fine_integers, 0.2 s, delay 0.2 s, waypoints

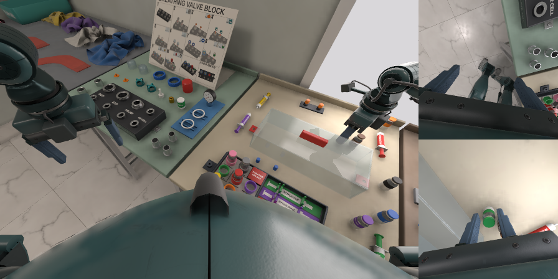R 452 -440 887, 0 -1 -100, 62 -78 1, 35. L 325 269 998, -1 1 -100, 41 -91 -1, 110. Base. Head 0 52. Camera 104 0 1312, 62 0 -79, 0 -100 0
45182,-43955,88653,29533,10354,-17,3462,32498,26890,99790,-30653,-6558,125,11000,0,0,0,4,9074

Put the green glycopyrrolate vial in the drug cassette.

45190,-43957,88706,29482,10429,-14,1762,32488,26898,99785,-30748,-6395,133,11000,-2,1,-1,-2,9049
